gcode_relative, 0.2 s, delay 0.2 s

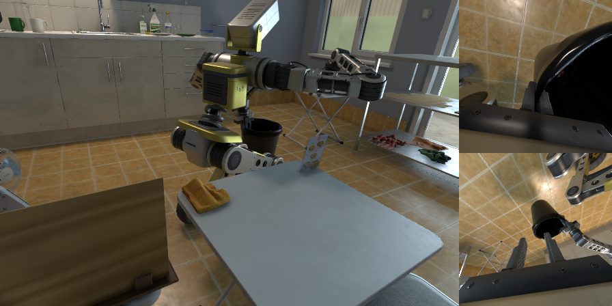R 356 -208 737, 17 48 -86, -85 51 12, 36. L 332 193 427, 12 -5 -99, 93 -35 13, 6. Base. Camera -918 -797 1012, 68 60 -41, 68 -74 4

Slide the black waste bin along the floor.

T2 G91 G1 X0.0 Y0.0 Z0.0 A0.0 B0.0 C0.0 S0.4
M100 (base) -5.1 0.0 -1.2
